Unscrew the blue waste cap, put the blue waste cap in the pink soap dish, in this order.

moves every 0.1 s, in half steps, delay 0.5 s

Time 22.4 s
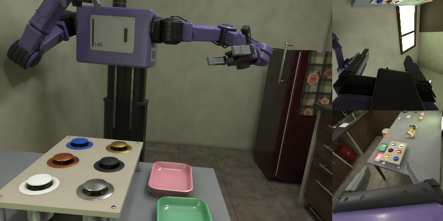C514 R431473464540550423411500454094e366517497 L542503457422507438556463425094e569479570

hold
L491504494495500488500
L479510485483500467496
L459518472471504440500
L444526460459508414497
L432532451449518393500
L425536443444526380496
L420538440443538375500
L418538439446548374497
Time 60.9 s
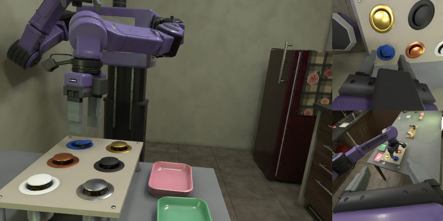C514 R431473464540550423411500454094e366517497 L456551393498600497471497404060e499495467

L499536498
L499526498
L500516500
hold
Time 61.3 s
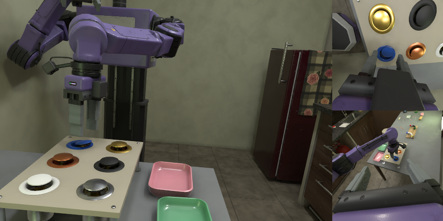C514 R431473465540550423411500454094e366517497 L456554393498600497471497404052e499495467

hold
L500500500500500500479
hold
hold
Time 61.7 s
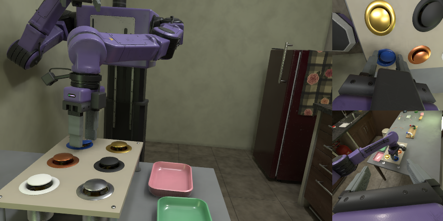C514 R431473464540550423411500454094e366517497 L455560392498600497471497404049e496497468

hold
hold
hold
L500482500
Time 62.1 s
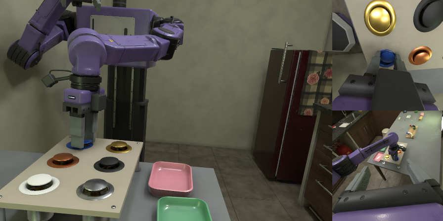C514 R431473464540550423411500454094e366517497 L455560393498600497471497404037e496497468

L504466501498500501500
L516446500492504500500e554496496
L537438499484510498500e588500500
L573436497472520495500e626502505
L606444496465526492500e655504522
L630464496463532489500e660506536
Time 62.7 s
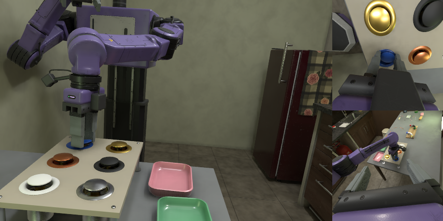C514 R431473464540550423411500454094e366517497 L455559393498600497471497404037e496497468

L643486497466532488500e647512547
L645510495472534487500e629516555
L643530497479532487500e610518557
L635552495487532487500e586518553
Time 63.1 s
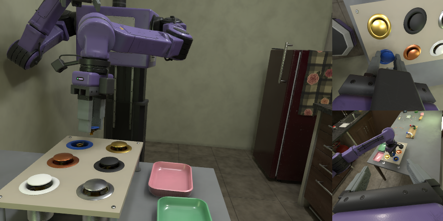C514 R431473464540550423411500454094e366517497 L462550392499599487465487407037e508497467

L627568495493532488500e567518547
L606580496496530489500e545520537
L585586498498526489500e528522527
L556580499500520492500e512522517
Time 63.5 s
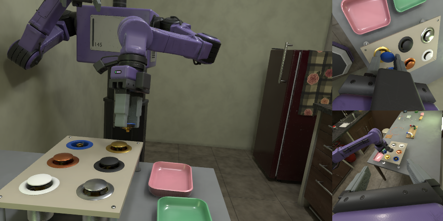C514 R431473465540550423411500454094e366517497 L484548391501595469448474419037e532498474

L535568498e502520509
L516544500
hold
hold
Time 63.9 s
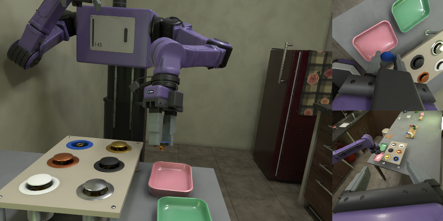C514 R431473464540550423411500454094e366517497 L503558390501594465433474430037e544501481

hold
hold
hold
L500514500500502500500
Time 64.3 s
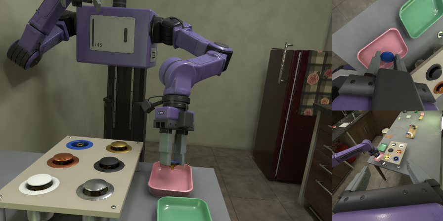C514 R431473464540550423411500454094e366517497 L509569390501594465428476435037e545504483

L500528500
L500538500
L498536500
L498526500
L500518500
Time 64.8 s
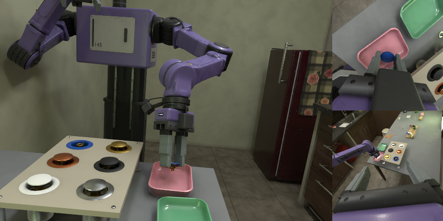C514 R431473464540550423411500454094e366517497 L509569390501594465428476435037e545505484

L500510500
hold
hold
hold
